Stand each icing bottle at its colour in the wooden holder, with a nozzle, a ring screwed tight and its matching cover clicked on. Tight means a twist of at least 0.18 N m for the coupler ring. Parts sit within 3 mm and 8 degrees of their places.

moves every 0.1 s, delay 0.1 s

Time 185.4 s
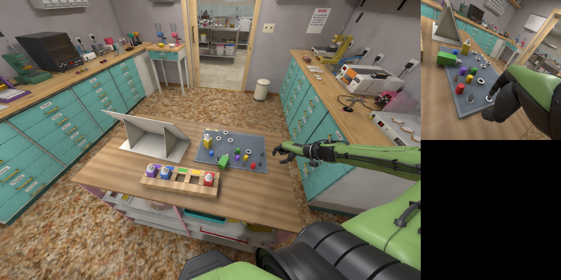C546 R587643355476597507449482584020t515522624i515571626m506544574r490540566e616555278 E483546

R528507477484498503500
R524504479486499502500
R518502483489500502500
R509500491494500501500
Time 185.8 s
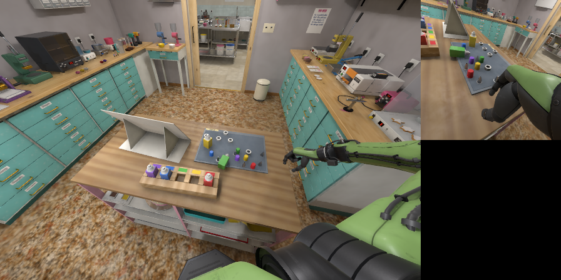C546 R598646345472595485447497585020t515522624i515571626m506544574r490540566e614552282 E483546

R503501497
hold
R500500500
hold
B500500501
B500500507
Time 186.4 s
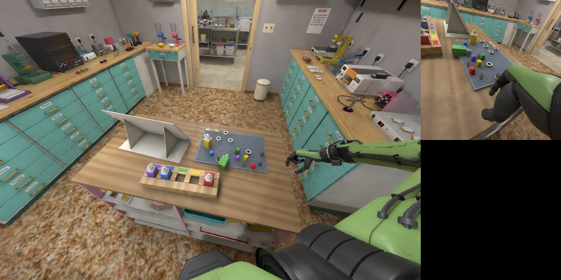C546 R600646343471594482447500585020t515522624i515571626m506544574r490540566e614552282 E483546

B500500520
R499500501 B500500536
R498500502 B500500549
B500500560
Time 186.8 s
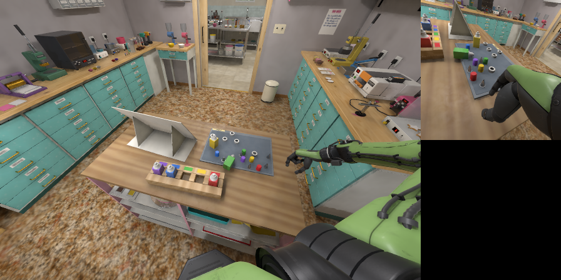C546 R600646343471594483447500585020t515522624i515571626m506544574r490540566e615552280 E483546

R498499501 B500500568
R498499500500499500500 B500500573
B500500575
B500500574
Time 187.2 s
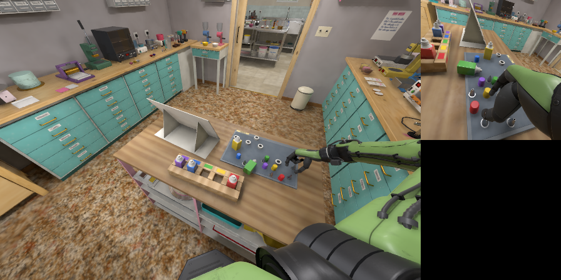C546 R599646343472594482447500585020t515522624i515571626m506544574r490540566e616552279 E483546

B500500570
B500500562
B500500552
R501500499 B500500540
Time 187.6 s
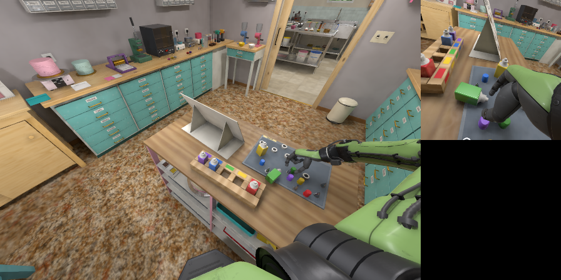C546 R599646343472594482447500585020t515522624i515571626m506544574r490540566e615552280 E483546

B500500527
B500500512
R502500499
hold
